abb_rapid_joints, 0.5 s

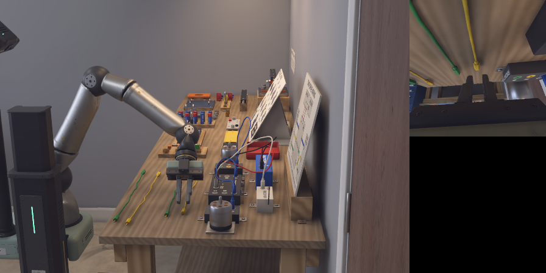R joints 83 21 -22 102 -45 55 -77, -205 -484 43, -71 -1 -71, 1 -100 1, 17. Torso joints 329. Base. Camera -1801 -705 670, 96 9 -26, 9 -100 -2
MoveAbsJ [82.5,21.4,-22.0,102.5,-45.2,55.2,-76.8], vmax, fine, tool0;
g_MoveTo 17.2;
Set_torso [329.3];
Set_base [0.0,0.0,0.0];

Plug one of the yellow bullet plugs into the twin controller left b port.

MoveAbsJ [82.2,23.7,-22.4,104.0,-45.9,53.0,-73.9], vmax, fine, tool0;
g_MoveTo 17.3;
Set_base [-0.2,0.1,0.0];
